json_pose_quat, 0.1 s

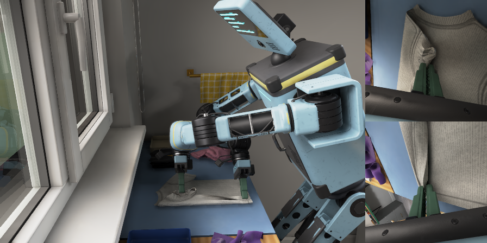R 242 82 782, 0 64 -77, 0 -77 -64, 4. L 469 25 785, 0 57 -82, 0 -82 -57, 3. Base. Camera 474 1174 1416, -1 -95 -30, -100 2 -3
{"right": {"position": [0.242, 0.082, 0.782], "rotation": [0.340, -0.941, -0.001, -0.001], "gripper": 0.004}, "left": {"position": [0.469, 0.025, 0.785], "rotation": [0.300, -0.954, 0.000, 0.001], "gripper": 0.003}, "base": [0.000, 0.000, 0.000]}

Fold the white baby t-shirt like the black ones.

{"right": {"position": [0.241, 0.082, 0.782], "gripper": 0.006}, "left": {"position": [0.470, 0.023, 0.785], "gripper": 0.001}}
